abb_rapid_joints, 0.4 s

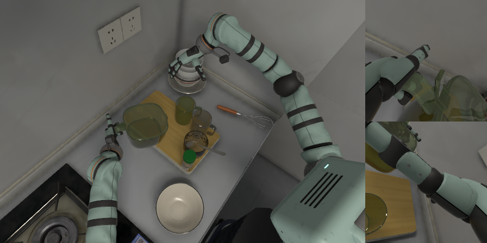R joints 108 66 -53 64 132 -98 10, 680 -257 223, -1 0 -100, 70 71 0, 73, tips 103 4 28, 18 89 104, 3 90 105. L joints 97 47 -66 73 110 -30 95, 734 -10 142, 1 -99 -16, -90 -8 42, 0, tips 54 -80 67, 19 -38 51, 4 -39 47. Torso joints 103. Camera 395 221 796, 26 -47 -85, -79 -60 9
T_ROB_R: MoveAbsJ [107.5,66.1,-53.4,63.8,132.1,-97.7,10.1], vmax, fine, tool0;
T_ROB_R: g_MoveTo 73.3;
T_ROB_R: Set_thumb [103.0,3.5,28.3];
T_ROB_R: Set_index [17.7,89.3,104.2];
T_ROB_R: Set_middle [3.4,89.7,105.3];
T_ROB_L: MoveAbsJ [96.9,47.4,-66.3,73.0,110.0,-29.7,95.2], vmax, fine, tool0;
T_ROB_L: g_MoveTo 0.0;
T_ROB_L: Set_thumb [54.4,-80.4,66.8];
T_ROB_L: Set_index [18.8,-37.8,51.5];
T_ROB_L: Set_middle [3.7,-39.1,47.3];
Set_torso [102.9];

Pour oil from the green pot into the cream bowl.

T_ROB_R: MoveAbsJ [107.5,66.1,-53.4,63.8,132.0,-97.7,10.0], vmax, fine, tool0;
T_ROB_R: g_MoveTo 73.2;
T_ROB_R: Set_thumb [103.0,3.5,28.2];
T_ROB_R: Set_index [17.8,89.0,104.3];
T_ROB_R: Set_middle [3.4,89.6,105.3];
T_ROB_L: MoveAbsJ [88.7,61.1,-56.0,87.9,127.2,-43.3,77.1], vmax, fine, tool0;
T_ROB_L: Set_thumb [54.5,-80.1,67.2];
T_ROB_L: Set_index [19.1,-39.8,47.4];
T_ROB_L: Set_middle [4.1,-41.5,43.2];
